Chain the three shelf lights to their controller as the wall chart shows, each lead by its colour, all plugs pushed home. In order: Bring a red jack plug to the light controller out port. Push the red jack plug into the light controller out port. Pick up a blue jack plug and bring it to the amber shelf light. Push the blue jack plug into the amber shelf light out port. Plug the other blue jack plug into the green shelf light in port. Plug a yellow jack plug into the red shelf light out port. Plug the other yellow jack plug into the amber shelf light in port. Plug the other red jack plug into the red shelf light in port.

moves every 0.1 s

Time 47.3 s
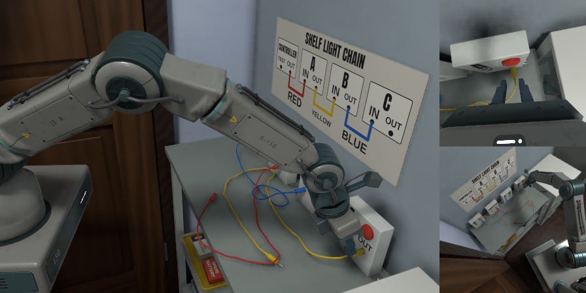C530 R569645395540591509522500402026e471548382

R470491503500519500500
R469494504500519500500
R468498506500519501500
R468500506500519501500
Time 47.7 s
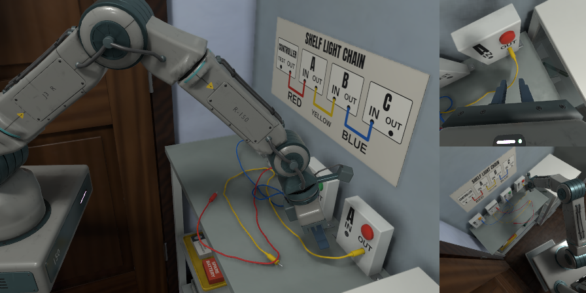C530 R556644397541591498495501400026e464535394

R468502507500519500500
R468503507500520500500
R468505507500520501500
R469506506500519501500
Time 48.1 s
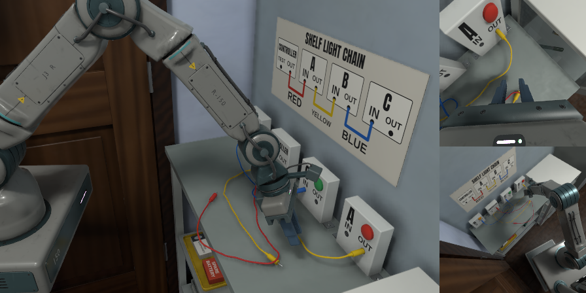C530 R543645400539591488467501406026e459529410

R471508505500519500500
R475509505499518500500
R482509505499515500500
R489508502500510500500
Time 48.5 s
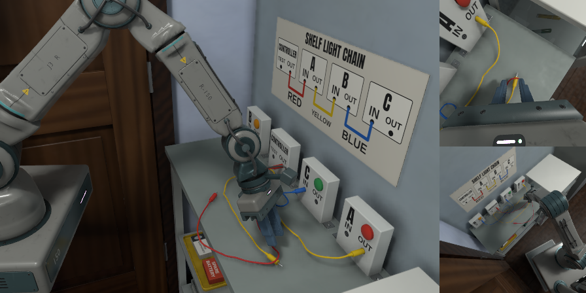C530 R533648402535591478446501416026e456528425

R495506500500506500500
hold
hold
hold
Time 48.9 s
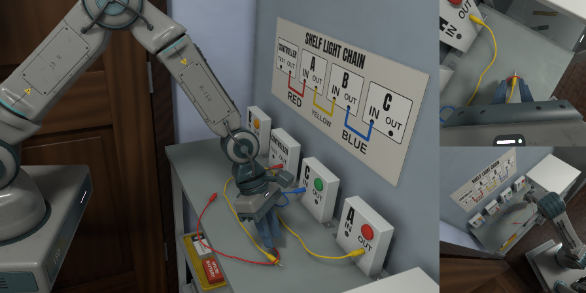C530 R533650402534591477443501418026e456530427

hold
hold
R498502502500503500494
R496505503500506500500
R494509506500511500500
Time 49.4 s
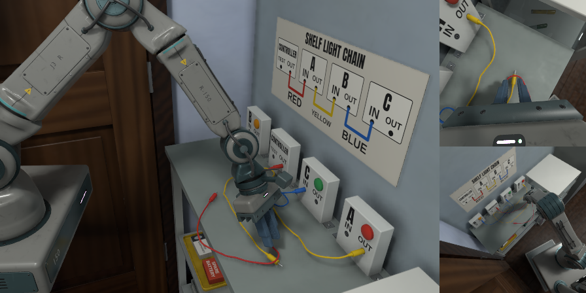C530 R532650402534591476441501419020e456530430

R492513507500514500500
R492515507500515500500
R494516505500513500500
R497516503500509500500
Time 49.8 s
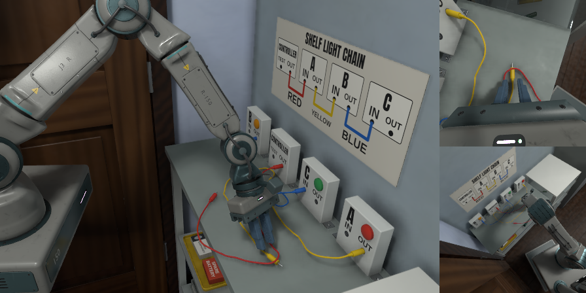C530 R529656405528591470426501433020e457536439

R500516500500506500500
R504513495
R507509492
R507504491
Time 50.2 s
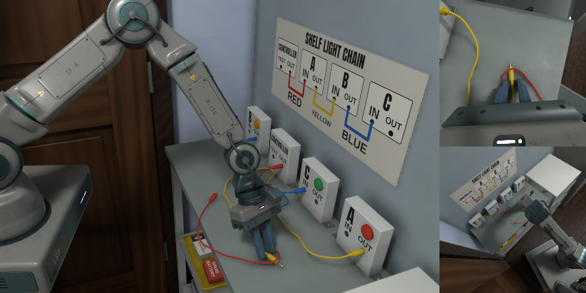C530 R530662404526591468422501437020e461541440

R506501493
R504500496
R503500497
hold
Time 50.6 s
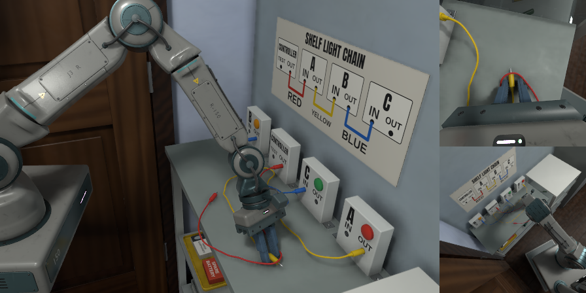C530 R532662402526591468422501437020e462542438

hold
R500500500500500500490
R500500500500500500490
R500500500500500500491
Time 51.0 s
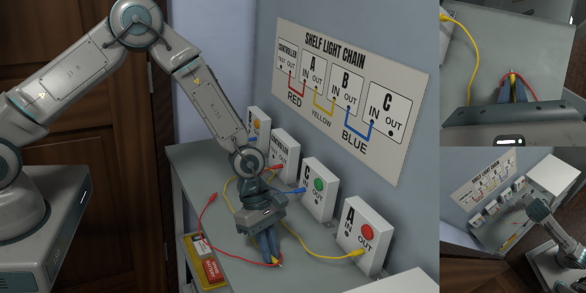C530 R532662402526591468422501437012e462542438

R500500500500500500494
R500500500500500500494
R500500500500500500495
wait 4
R497500503
R493499508
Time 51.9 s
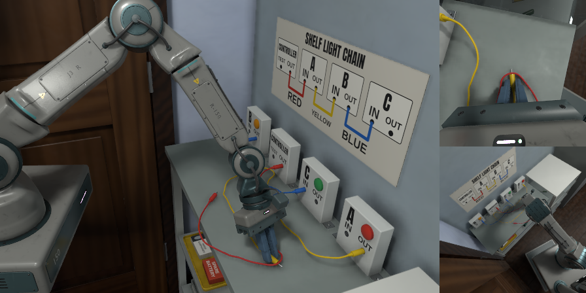C530 R532662402526591468422501437011e462542438

R488496516500499500500
R484491523500498500500
R485481532500494500500
R489470537500491501500
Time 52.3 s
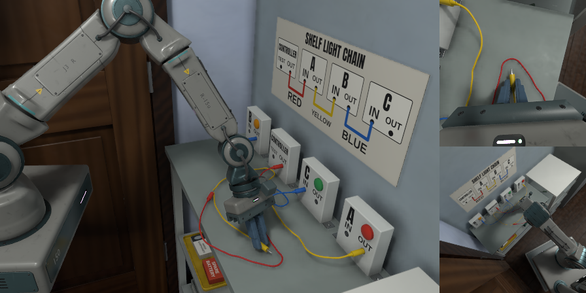C530 R527658411528591470425501434011e455537444

R496461539500488501500
R502458539500486500500
R504460542500485500500
R504463545500485500500
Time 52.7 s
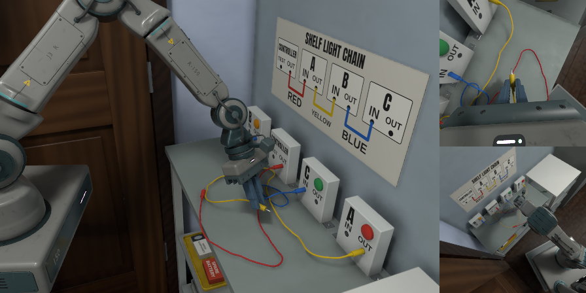C530 R527642428533591475439501421011e444527445

R502468549500485500500
R500473552500485500500
R497480555500485500500
R494485557500485500500
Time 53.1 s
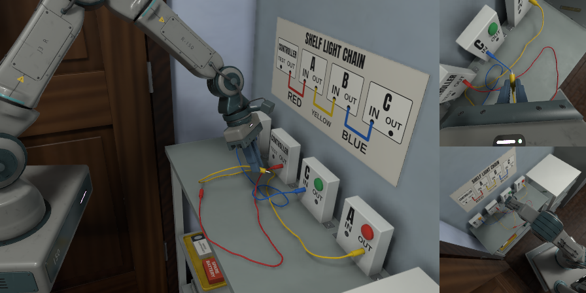C530 R527631446537591482455500411011e436523447

R492490558500485500500
R491493557501485500500
R489498557501485500500
R487500557500485500500
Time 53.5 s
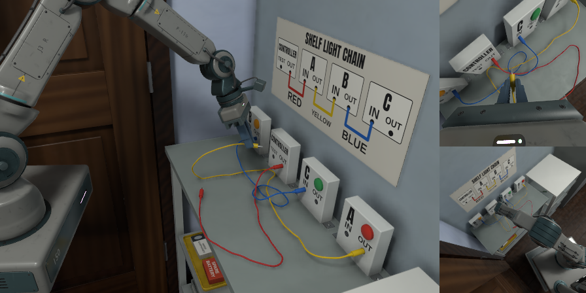C530 R524627473540591491477501403011e433524451

R485504557500485500500
R484507557500485500500
R484511555501485500500
R484514554501485500500
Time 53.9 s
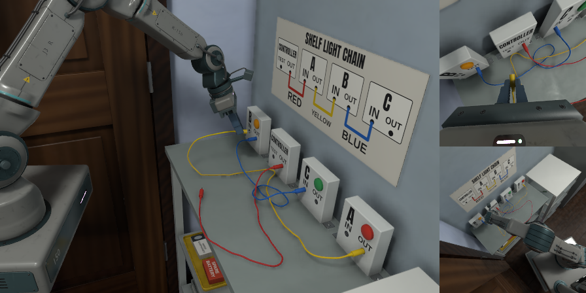C530 R518630496541591500498500400011e431528458

R484519553501485500500
R485524552500485499500
R489529550500485499500
R494532547500485500500
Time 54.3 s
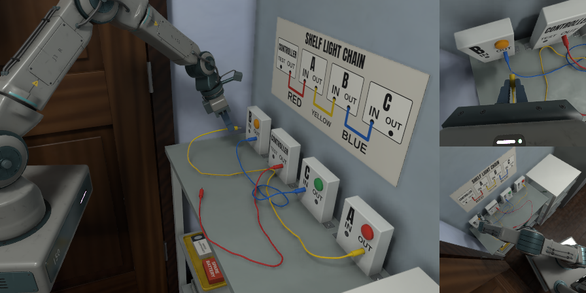C530 R512640518541591508520500402011e433536466

R504531540501487500500
R512526532501490500500
R515517520501494500500
R513508511
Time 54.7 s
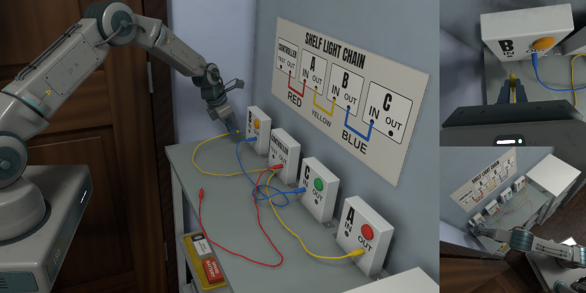C530 R515651532538591514534501406011e440549471

R508502503
hold
hold
hold
hold
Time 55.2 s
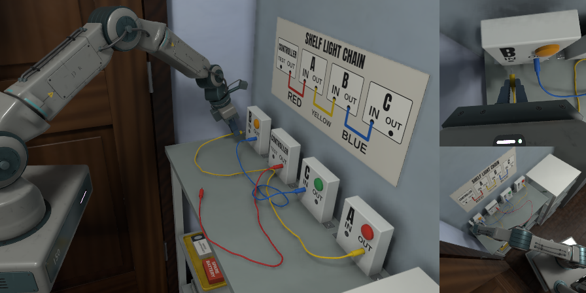C530 R517651533538591515534501406011e442551471

R503500501500499500500
R506500502
R508500502
R507500502
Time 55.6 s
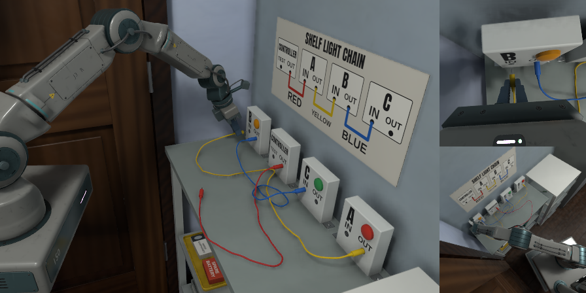C530 R519651533538591515535501406011e443552471

R506499502
R506499503
R506499503500500499500
R507499503
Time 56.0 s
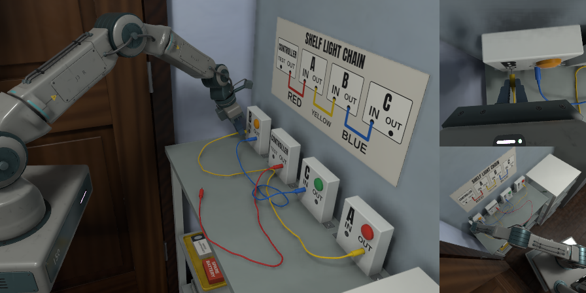C530 R522651534538591515535501406011e445555471

R510498504501500498500
R513498505
R515497506502500497500
R517497507
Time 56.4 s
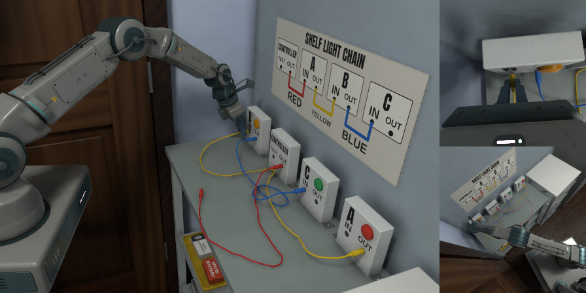C530 R524651535538591514534500406011e446557472

R519496508502499496500
R518495508503499495500
R518495507
R518495507
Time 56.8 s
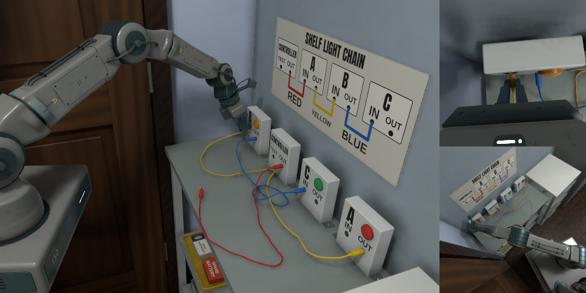C530 R525651535538591514535500406011e447559472

R518495507
R517495507
R512496505503500496500
R507498503502500497500
